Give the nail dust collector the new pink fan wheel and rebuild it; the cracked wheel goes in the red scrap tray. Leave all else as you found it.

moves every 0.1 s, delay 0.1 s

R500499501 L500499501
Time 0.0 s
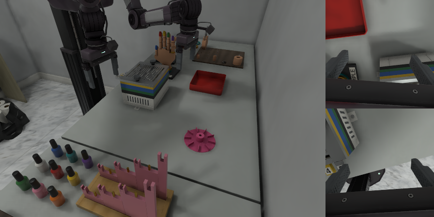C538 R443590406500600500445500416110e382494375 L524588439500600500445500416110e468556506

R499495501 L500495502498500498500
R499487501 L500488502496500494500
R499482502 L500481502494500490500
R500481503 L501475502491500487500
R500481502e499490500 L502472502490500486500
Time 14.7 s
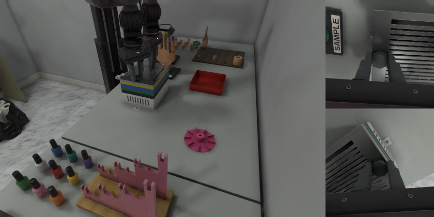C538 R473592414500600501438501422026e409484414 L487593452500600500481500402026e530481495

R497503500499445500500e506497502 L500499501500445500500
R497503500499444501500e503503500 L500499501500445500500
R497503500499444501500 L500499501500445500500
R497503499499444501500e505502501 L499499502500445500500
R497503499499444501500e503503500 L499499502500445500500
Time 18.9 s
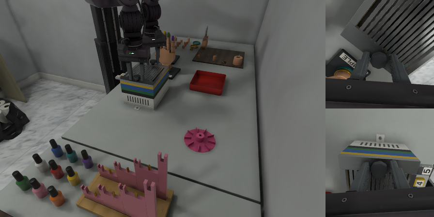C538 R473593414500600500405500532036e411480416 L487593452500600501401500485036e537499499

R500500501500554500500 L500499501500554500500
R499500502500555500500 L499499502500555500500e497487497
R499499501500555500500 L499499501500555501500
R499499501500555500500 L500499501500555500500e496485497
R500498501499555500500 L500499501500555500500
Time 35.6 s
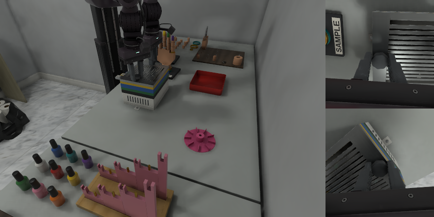C538 R473593415501600501421501438026e403496412 L487593452500600500459500409026e523471493

hold
R500499501500477500500 L500500502500477500500
R500499501500454500500e506491501 L500500502500454500500
R500499501499445500500 L500500502500446500500
R500499501499444500500e508487502 L500500501500445500500
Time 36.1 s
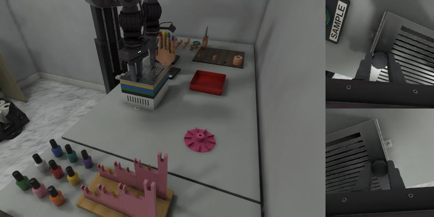C538 R473593415500600501465501406026e405493412 L487592452500600500512500401026e527475494

R500499501499445500500 L500500501500444500500
R500499501499445500500e508485503 L500500501500445500500
R500499502499445500500 L500500501500445500500
R500499502499445500500 L500500501500445500500
R500499502500445499500e508486504 L500500501500445499500
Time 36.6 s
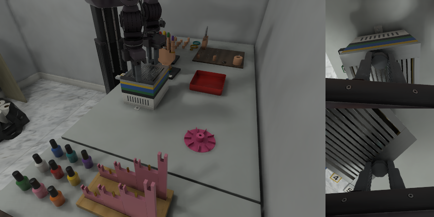C538 R473593414500600501563501423026e408486414 L487592452500600501592500461026e533485496

R500499502500445499500 L500499501500445500500
R500499502499445499500e505496502 L500499501500445500500
R500499502499445499500 L500499501501445500500
R500499502500445499500e502501500 L500499501500445500500e502513503
R499499502500445499500e499504499 L500499501500445499500
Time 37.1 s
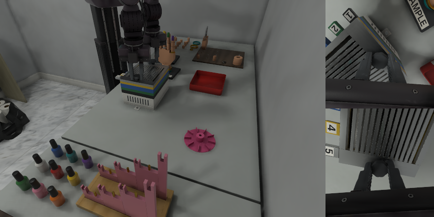C538 R473592414499600500599501516026e410481415 L487592452499600501580500559026e536493498

R499499502500445499500e500501500 L500499501500444499500e501510500
R499499502500445499500e499503499 L500499501500444499500e500503501
R499499502500445499500e499503499 L501499501501445499500
R499499502500445499500e501502500 L501499501501446499500e499499498
R499499502500445500500e499503499 L501499501501445499500e498498497
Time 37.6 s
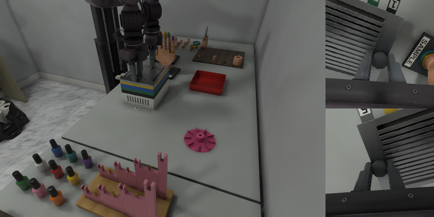C538 R473592414500600500536500593026e410482415 L487592452499600500489500599026e537496499

R499499502500445500500 L501499501501445499500e498497499
R499499502500445500500e501502500 L501499502501445500500e499500499
R499499502500445500500 L500499502501445500500e499499499
R499499501500445500500e501502500 L500499502501445500500e499500499
R499499501500445500500e502503500 L500499502501445500500e499502498
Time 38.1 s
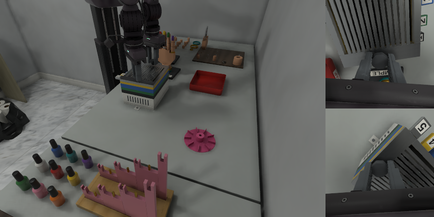C538 R473592415501600500437500578026e410481415 L487592452500600500408500540026e537496499

R499499501500446500500e502503500 L500499502501446500500e499500498
R499499501500450500510 L500499502500450500510
R499499501500469500500 L500499502500468500500
R499499501499488500500 L500499502500488500500
hold
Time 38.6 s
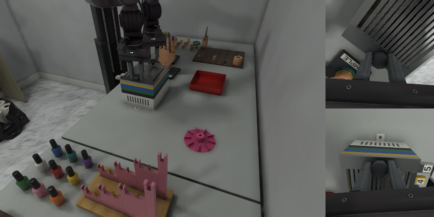C538 R473592415501600500402501519036e410480416 L487592452500600500404500471027e537498499

hold
hold
hold
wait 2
R500499501500523500500 L499500501500523500500e498491497
R500499501501545500500 L499500501500545500500
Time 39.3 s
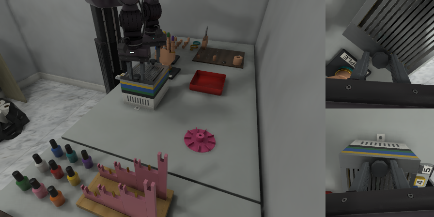C538 R473592415501600500403501523036e410481415 L487592452500600500403500476036e537496499

R499499501501553500500 L500499501500553500500
R499499501500554500500 L500499501500554500500e496486497
R500499501500554500500 L500499501500554500500
R500499501500554500500 L500499502500554500500
R500500501500554500500 L500499501500554500500e495485497
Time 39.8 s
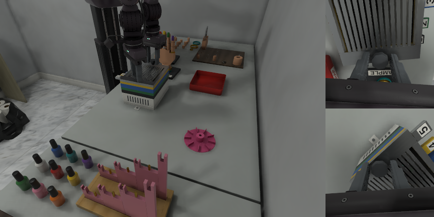C538 R473592414501600500468500595036e406489413 L487592452500600500428500569036e535489497

R500500502500554500500 L500499501500554500500
R499499501500554501500 L500499501500554500500e492484496
R499499501500554501500 L500499501500554500500
R500499502500554500500 L499499501500554501500e490484496
R500500502500554500500e501505500 L499500502500554501500
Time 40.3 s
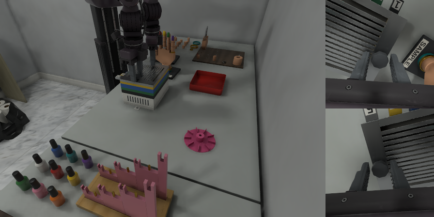C538 R473592415500600500565500576036e404496412 L487592452500600501522499598036e530480495

R500499501500554500500e503499500 L500499502499554500500
R500499501500554500500e503498501 L500499501499554500500e494491498
R500500502500554500500e503500501 L500499501500554500500e490490497
R500499501500554500500 L501500502500553500500e491493497
R500498501500554500500e503500500 L500499501500553500500e497498499
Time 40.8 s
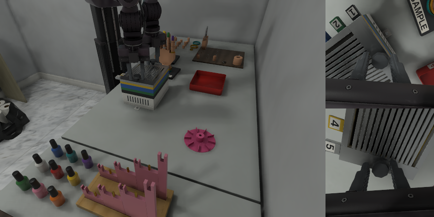C538 R473592415501600500599500485036e404496412 L487592452500600501595500532036e525473493

R499499501500554501500e504499501 L500499501500554500500e499500499
R500499502500553500500e504498501 L500499501500554501500e501501500
R500500502500549500464 L500500501500549501464
R500499501500531500500 L500500501500531500500
R499499501500511500500 L500499501500512500500
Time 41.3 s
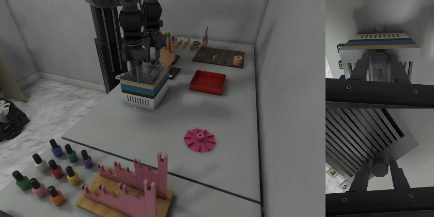C538 R473592415500600500545500411036e404496412 L487592452500600501581500442036e524471493

R499499501500502500500
hold
hold
hold
hold
R500499502500481500500 L500499502499480500500
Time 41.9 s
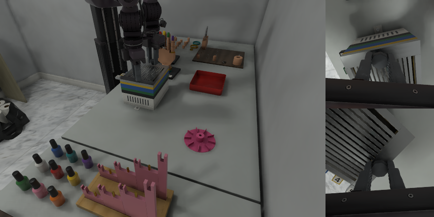C538 R473592414501600500541500409026e404497412 L487592452500600501578501438026e524471493

R500499502500462500500e506489501 L500499502499461500500
R500499502499455500500 L500499502500455500500
R500499502499454500500 L500499502500455500500
R500499502500454500500 L500499502500455500500
R500499502500455500500 L500499502500455500500
